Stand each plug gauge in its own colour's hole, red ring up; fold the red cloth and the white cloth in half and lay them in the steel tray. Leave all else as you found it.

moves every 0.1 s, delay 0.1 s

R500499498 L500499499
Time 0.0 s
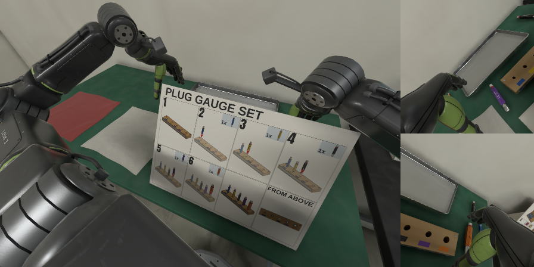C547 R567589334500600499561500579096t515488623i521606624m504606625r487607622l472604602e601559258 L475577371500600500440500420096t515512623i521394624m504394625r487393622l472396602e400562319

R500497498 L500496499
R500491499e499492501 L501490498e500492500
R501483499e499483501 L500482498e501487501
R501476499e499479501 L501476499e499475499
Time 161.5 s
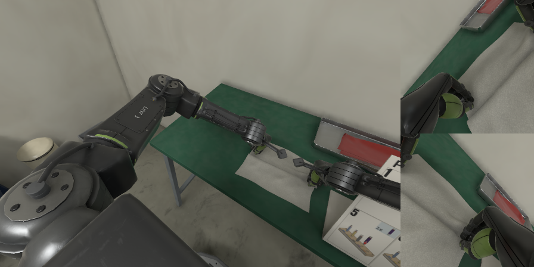C547 R605647322506600497553499585000t515534624i521548624m504547625r487547622l473549609e614559242 L562645358497600507428502431000t515456624i521446626m504452626r487453622l472451610e475567344

R501486500i500499500 L499487499
R499482499i500498500m500498499 L500481499i499505498m500503498
R498481498 L499481498
R499482498i500497499 L500481499
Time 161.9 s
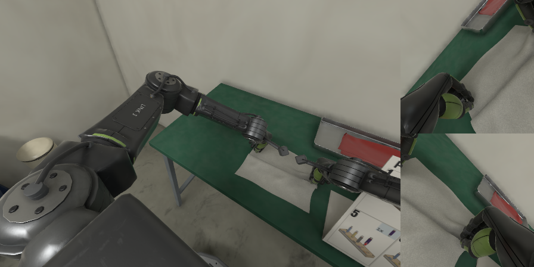C547 R604642322506600497553499585000t515538623i521549625m504546625r487547622l473549609e614556239 L561641357496600506428501431000t516456624i522446625m504452626r487453622l472451610e474564343

R499486498t501505499i500497499e500489499 L500486500t500494498i499504499m500499499r500496500l500496500
Rm500503500r500504500l500502500 L500493500t500498499i500502499m500498499
R499498500l500504500 Li500503499
Lt500497499
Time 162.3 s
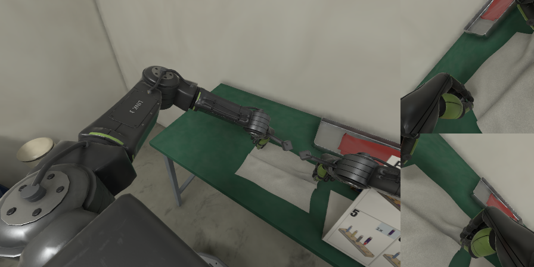C547 R604637322506600498553499585000t515538623i521548625m504546625r487548622l473549609e615553239 L562636357496600506428501431000t515456624i521446626m504450625r487450621l472449609e473561344

Rt500504499 Lt500496499
Rt500501500i500499500m500502500 Lt500497499r500499500l500499500
R499500499t500496500i500506501m500507501r500506500l499506501 L498500498t500505501i500497500m500494501r500493501l499493500
R499501499t500490501i501514501m500516501r500511500l498513501 L497501497t500516501i500487501m500488501r500486500l499488500
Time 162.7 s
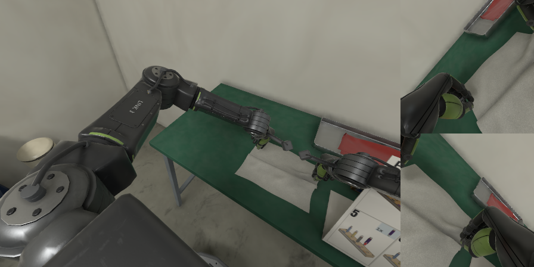C547 R604637322506600497553499585000t515539623i521549625m504548625r487551622l473553609e615553239 L561636357496600506428501431000t515456624i522446626m504450625r487449622l472447610e473561344

R498502498t500487501i500514500m500513500r501514500l500515500 L497502496t500521500i500484500m500483500r500483500l501483500
R498503498499500500500i500516499m500514500r501509499l501510499 L496503496499500501500t500517500i499486500m500486500r501489499l501488500
R498504498t500494500r500509500l501507499 L496504496m500490499r500491500l501491500
R498503499499500501500 L496504496m500495500l500495500
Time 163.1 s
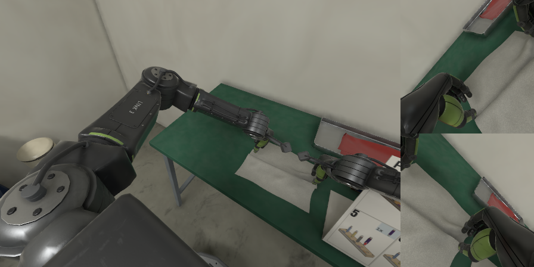C547 R604638321506600497553500585022t515527624i521564626m504564625r488564622l472568610e615553239 L560637356495600505428500431027t515474625i521431626m504433625r487432622l472431610e472562344

R498503499l500503500 L496503495r500497500
R498503499 L496503495
R498504498 L496504495499500501500
R498504498499500500500 L496505496
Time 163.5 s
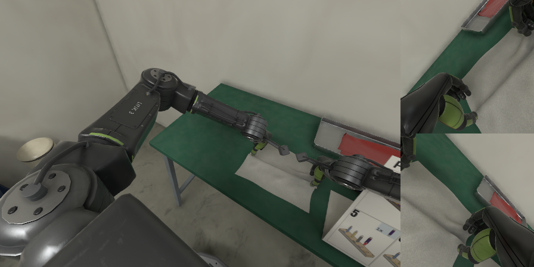C547 R603640321505600496553501585030t515524624i521569626m504570625r487570622l472572609e615555240 L559639354495600505428500431035t515478625i521428626m504429625r487428621l472426610e472563344

R498505499 L497506497
R498506499 L498506497
R498507499 L498506498
R499508499 L499507498
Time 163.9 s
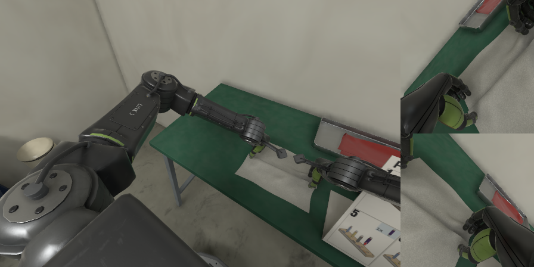C547 R603643321505600495553502585030t515524624i521569626m504570625r487570622l472572609e614556241 L558642353494600504428498431035t515478625i521428626m504429625r488428621l472426610e471565344

R500509499 L499509498
R500508499 L500508498
hold
L499503499i501499500
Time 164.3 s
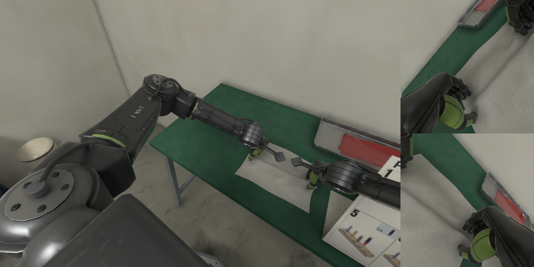C547 R603647321505600495553501585030t515524624i521569625m504570625r487570622l472572609e614559241 L558645353494600504428499431034t515478625i520429626m504429625r488428621l472426610e472567344

hold
hold
R498503496500500500500t500505500i500496500m500495500r500495500l500495500 L497503496t500490500i500508500m500508500r500508500l500507500
R496503494501500500500 L495503494500500500500t500495499i500501500m500501500r500506500l500506500
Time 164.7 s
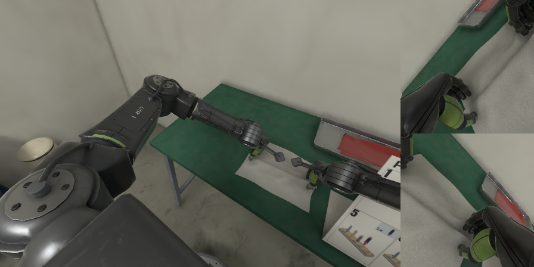C547 R603647321506600495553501585030t515524624i521569625m504570625r487570622l472572609e614559242 L558645354495600504428499431034t515478625i521429625m504429625r488428621l472426610e472567344

R495503492t500505500i500495500m500495500r500494500l500495500e500499500 L493504493t501488497i500507499m500503499r500506500l501506499
R495504491t500504500i500493499m500495500r500494500l500495500e500498500 L492504492t502482494i500514497m501505498r500505500l501505499
R495504491t500504500i500492499m500495500l500495500e500502500 L492504492500500501500t501482494i500516496
R495504491t500503500i500491499 L492503492t501488496i500513497l500502500
